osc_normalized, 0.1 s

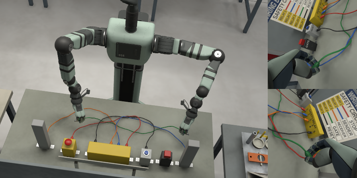R 457 -228 101, 7 -11 -99, 87 50 1, 11, tips 13 27 104, 20 50 105, 5 49 105, -9 36 47. L 449 385 106, 6 13 -99, -88 48 1, 11, tips 13 -28 104, 20 -51 105, 5 -51 105, -8 -36 47. Base. Camera 1415 80 1740, -60 -1 -80, -11 99 7

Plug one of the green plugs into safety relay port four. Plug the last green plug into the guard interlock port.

[0.017, 0.062, 0.000, -0.002, 0.004, 0.108, 1.00, 0.000, 0.000, 0.000, 0.000, 0.000, 0.000, 0.000, 0.000, 0.000, 0.000, 0.000, 0.000, 0.022, -0.038, 0.002, 0.007, 0.002, -0.117, 1.00, 0.000, 0.000, 0.000, 0.000, 0.000, 0.000, 0.000, 0.000, 0.000, 0.000, 0.000, 0.000, 0.000, 0.000, 0.000]
